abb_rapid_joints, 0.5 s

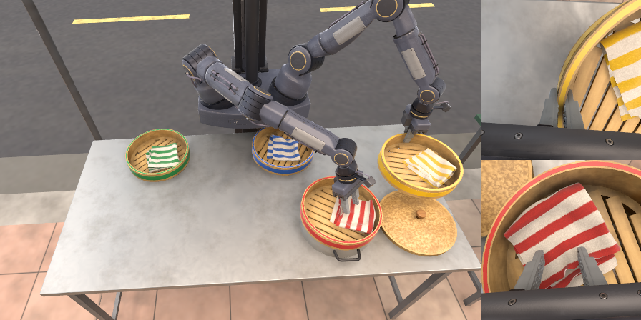R joints -33 97 37 31 115 -55 23, 567 297 853, 29 24 -93, 64 -77 0, 44. L joints 43 27 -12 94 -9 43 39, 321 565 911, 0 0 -100, 100 -6 0, 6. Torso joints 565. Base. Camera 1144 -93 1796, -65 2 -76, 6 100 -2
T_ROB_R: MoveAbsJ [-32.7,97.2,37.1,30.9,115.0,-55.1,22.7], vmax, fine, tool0;
T_ROB_R: g_MoveTo 44.2;
T_ROB_L: MoveAbsJ [43.1,27.2,-12.2,94.0,-9.3,43.3,39.3], vmax, fine, tool0;
T_ROB_L: g_MoveTo 6.1;
Set_torso [565.2];
Set_base [0.0,0.0,0.0];

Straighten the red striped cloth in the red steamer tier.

T_ROB_R: MoveAbsJ [-32.7,98.2,37.2,30.1,114.9,-54.7,22.4], vmax, fine, tool0;
T_ROB_R: g_MoveTo 44.7;
T_ROB_L: MoveAbsJ [43.4,26.9,-12.0,94.2,-8.9,42.9,38.9], vmax, fine, tool0;
T_ROB_L: g_MoveTo 0.4;
Set_base [0.1,0.2,0.0];
